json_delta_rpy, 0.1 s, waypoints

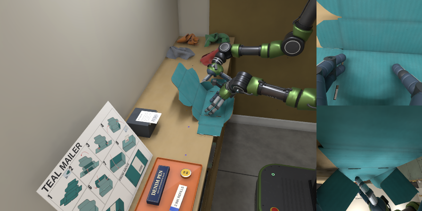R 523 -125 874, -21 72 -66, -96 -27 1, 126, tips 0 -104 127, 12 103 128, -12 102 129. L 534 39 882, 62 5 -78, 0 -100 -6, 89, tips 0 53 145, 12 -52 147, -12 -54 146. Base. Camera 388 1133 1674, 30 -76 -58, -95 -30 -10

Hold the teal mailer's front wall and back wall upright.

{"right": {"position": {"x": -12.1, "y": 19.0, "z": 10.5}, "rotation": {"roll": 5.8, "pitch": 1.4, "yaw": -7.1}, "thumb": {"thumb_x": 0.0, "thumb_y": -0.3, "thumb_z": -0.4}, "index": {"index_x": 0.0, "index_y": -0.9, "index_z": 0.3}, "middle": {"middle_x": 0.0, "middle_y": 0.7, "middle_z": -0.4}}, "left": {"position": {"x": -1.4, "y": 0.0, "z": -7.3}, "rotation": {"roll": 1.0, "pitch": 1.0, "yaw": -0.2}, "grip": 0.72, "thumb": {"thumb_x": 0.0, "thumb_y": 2.5, "thumb_z": 0.1}, "index": {"index_x": 0.0, "index_y": -0.4, "index_z": 0.0}, "middle": {"middle_x": 0.0, "middle_y": 4.0, "middle_z": 1.2}}, "base": {"forward": 0.4, "left": -0.4, "turn_left": 0.1}}
